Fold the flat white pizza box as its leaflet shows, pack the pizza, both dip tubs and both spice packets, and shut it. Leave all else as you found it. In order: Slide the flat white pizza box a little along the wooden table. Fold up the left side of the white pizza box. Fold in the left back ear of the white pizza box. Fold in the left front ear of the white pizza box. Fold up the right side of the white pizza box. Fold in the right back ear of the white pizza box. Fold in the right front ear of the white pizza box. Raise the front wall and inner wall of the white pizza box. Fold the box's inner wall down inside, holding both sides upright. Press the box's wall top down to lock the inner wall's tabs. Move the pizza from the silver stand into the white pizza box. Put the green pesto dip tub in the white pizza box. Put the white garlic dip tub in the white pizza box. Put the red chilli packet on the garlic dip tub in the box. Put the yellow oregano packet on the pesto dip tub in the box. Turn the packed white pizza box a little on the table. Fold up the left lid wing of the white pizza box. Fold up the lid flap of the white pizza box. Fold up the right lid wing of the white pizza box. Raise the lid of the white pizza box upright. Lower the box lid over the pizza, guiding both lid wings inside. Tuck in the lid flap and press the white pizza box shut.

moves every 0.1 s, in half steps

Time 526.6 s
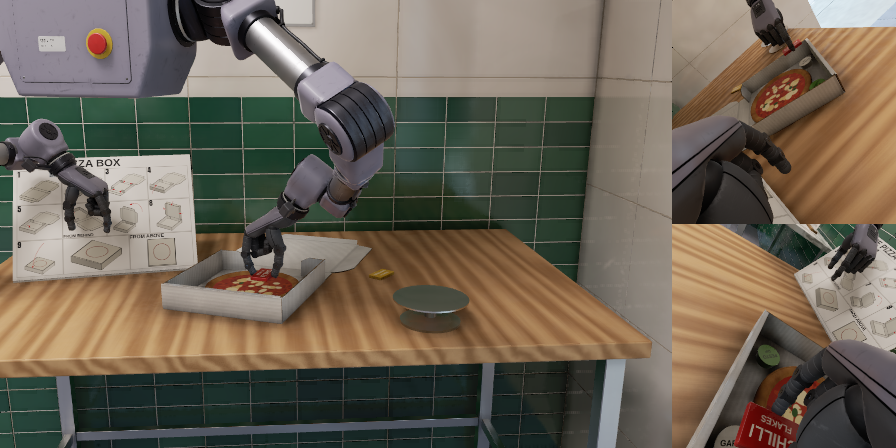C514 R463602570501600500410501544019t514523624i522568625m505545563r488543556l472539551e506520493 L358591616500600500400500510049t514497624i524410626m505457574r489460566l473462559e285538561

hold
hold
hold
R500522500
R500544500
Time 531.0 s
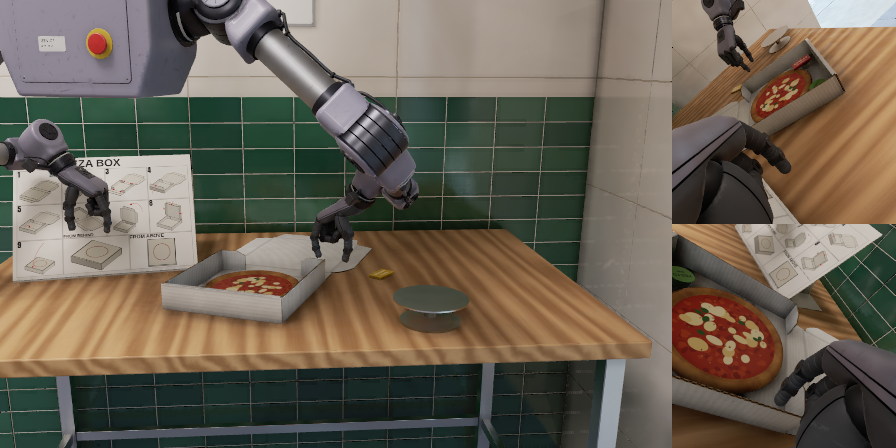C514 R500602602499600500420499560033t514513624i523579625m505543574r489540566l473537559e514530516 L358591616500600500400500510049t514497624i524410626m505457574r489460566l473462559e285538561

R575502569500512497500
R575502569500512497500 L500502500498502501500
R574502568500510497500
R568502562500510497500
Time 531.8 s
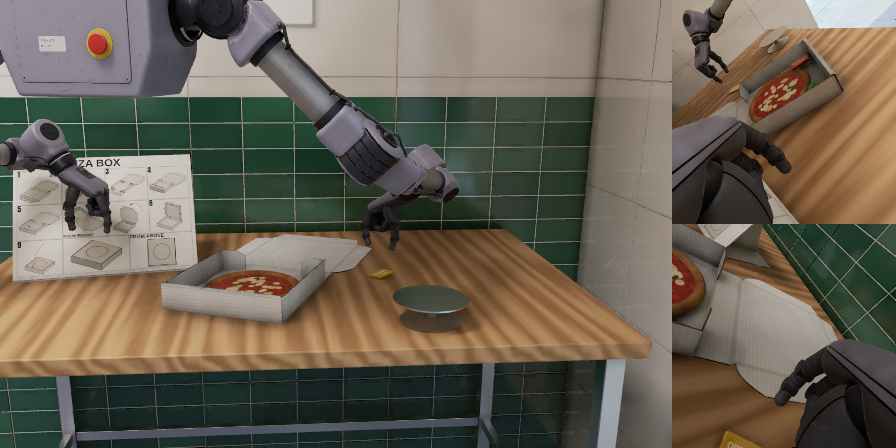C514 R527603627499600500429499570033t514513624i523579625m505543574r489540566l473537559e513538544 L358591616500600500401500511049t514497624i524410626m505457574r489460566l473462559e285539561

hold
hold
hold
R502514499500502500500
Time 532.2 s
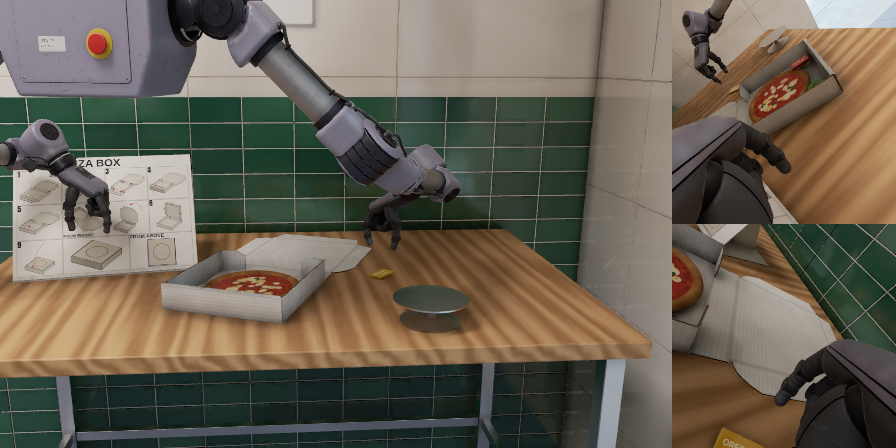C514 R527603628500600500429500570033t514513624i523579625m505543574r489540566l473537559e513538544 L358591616500600500401500510049t514497624i524410626m505457574r489460566l473462559e285539561

R502532499
R500550500499504498500
R498560501499506498500
R498556501
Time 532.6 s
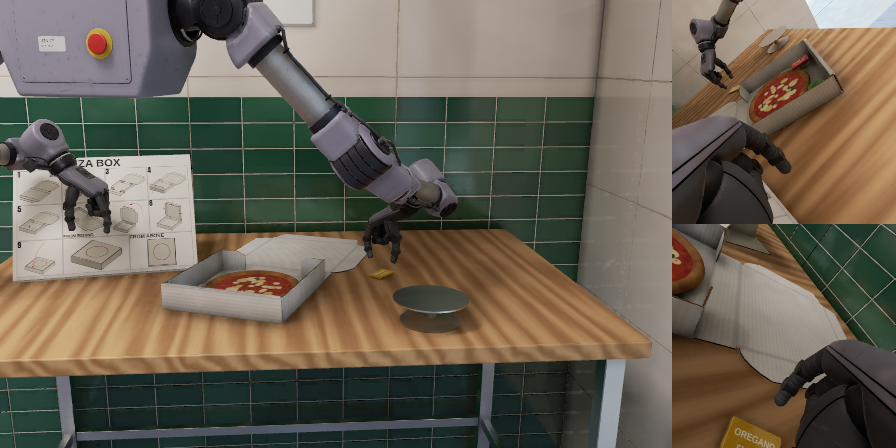C514 R527613628500600500431500573033t514513624i523579625m505543574r489540566l473537559e510542547 L358591616500600500401500510049t514497624i524410626m505457574r489460566l473462559e285539561

R500548500
R502534499
R500522500
R500510500
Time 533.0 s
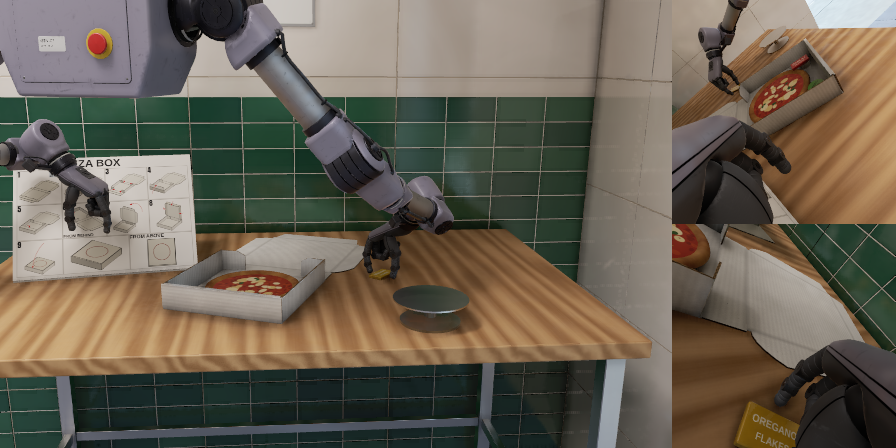C514 R527620628500600500432500573033t515513624i523579625m505543574r489540566l473537559e507544551 L358591616500600500401500510049t514497624i524410626m505457574r489460566l473462559e285539561

hold
Rt500502500i500499500
Rt500505500i500495500
Rt500509500i499492500
Rt500512500i499489500
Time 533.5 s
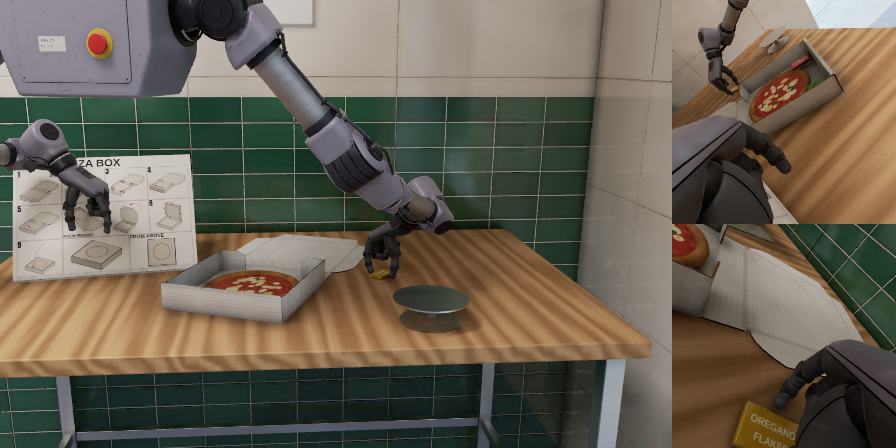C514 R528620628500600500432500573028t515517625i523575626m505543574r489540566l473537559e507544551 L358591616500600500401500510049t514497624i524410626m505457574r489460566l473462559e285539561

Rt500511500i499488500
Rt500511500i499489500
Rt500502499i500497499
Rt501506498i500494498m500500498r500500498l500500498
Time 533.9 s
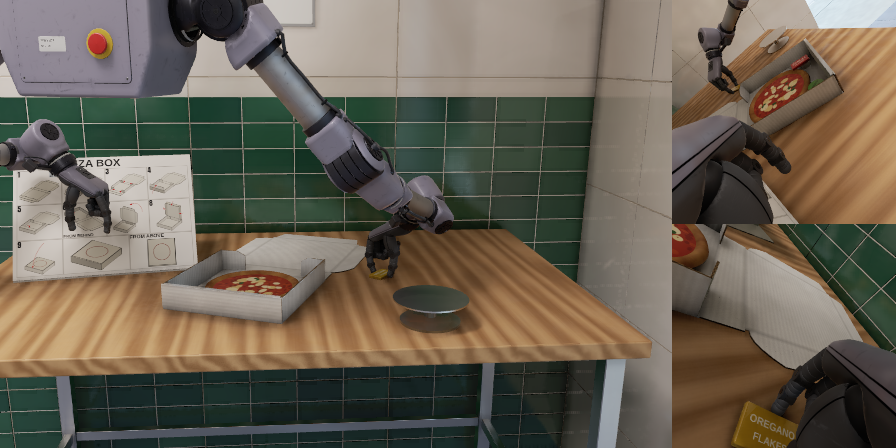C514 R528620628500600500432500573019t515522625i522569626m505543574r489540566l473537559e507544551 L358591616500600500401500510049t514497624i524410626m505457574r489460566l473462559e285539561

Rt501509497i499491497m500500497r500500497
Rt501509498m500500497l500500497
Rt501509499i499490498m500500497r500500497
Rm500500497r500500497l500500498
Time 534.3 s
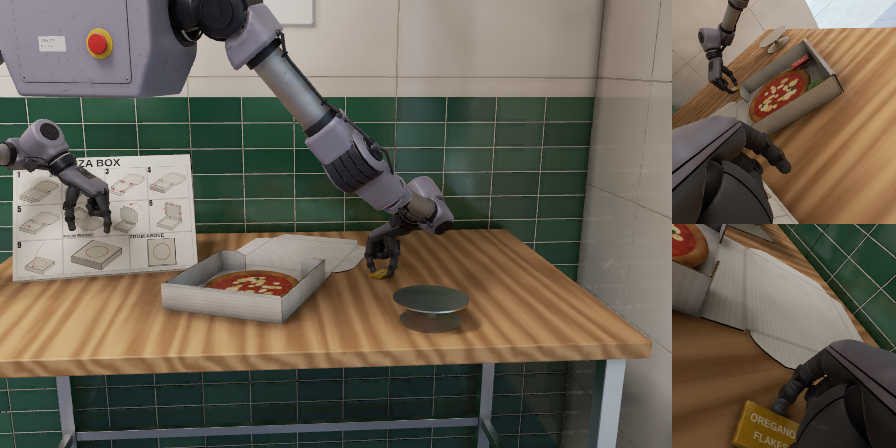C514 R528620628500600500432500573018t515523624i522569625m505543570r489540562l473537556e507544551 L358591616500600500401500510049t514497624i524410626m505457574r489460566l473462559e285539561

Rm500500497l500500498
R499504496m500500497r500500497l500500498
R499498496
R499488496m500500497r500501497l500501498
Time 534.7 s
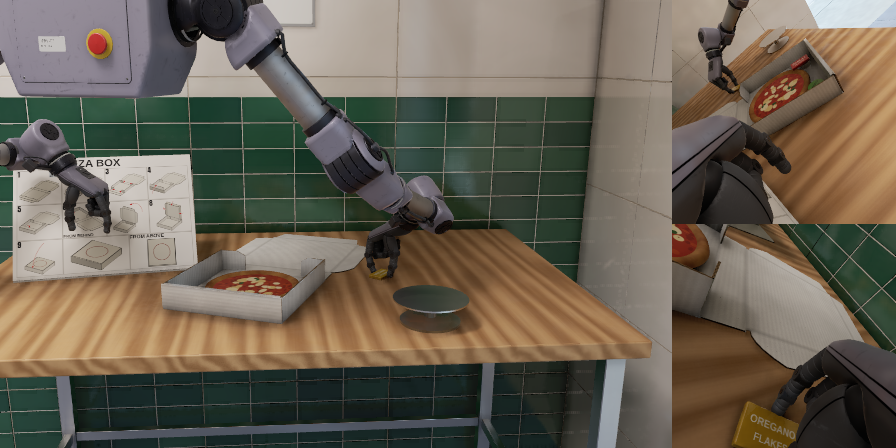C514 R527620628500600500432500573018t514523624i522568625m505543567r489540559l473537554e507544551 L358591616500600500401500510049t514497624i524410626m505457574r489460566l473462559e285539561

R502466499
R500444500
R488434494m500501498r500501499l500501498
R471434486
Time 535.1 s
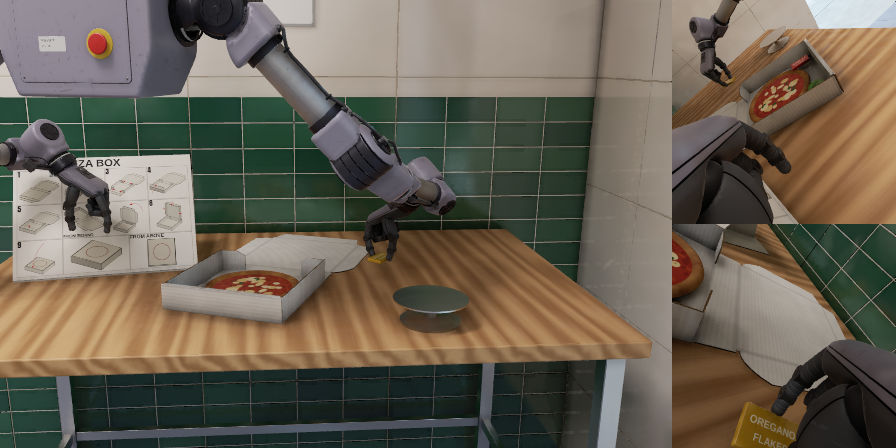C514 R526608627501600500432501573018t514523624i522568625m505544564r488542557l473539552e511541544 L358591616500600500401500510049t514497624i524410626m505457574r489460566l473462559e285539562

R446452475 L499500498
R427474466
R411490457
R405496454
